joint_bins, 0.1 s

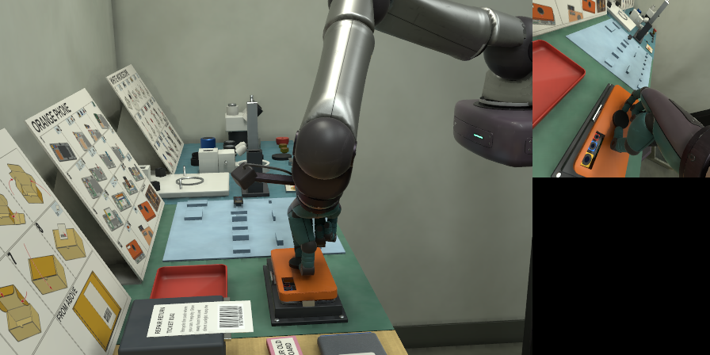R joints -20 75 47 67 114 -94 -17, 494 286 37, 0 0 -100, 1 -100 0, 19, tips 16 23 107, 17 68 108, 6 45 62, -10 43 56, -22 42 51. Torso joints 719. Base. Camera 589 1148 406, -5 -97 -25, -100 6 -2

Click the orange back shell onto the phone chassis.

128 129 128 128 128 128 128 11 128 128 128 128 128 128 128 128 128 128 128 128 128 128 128 128 128 128 128
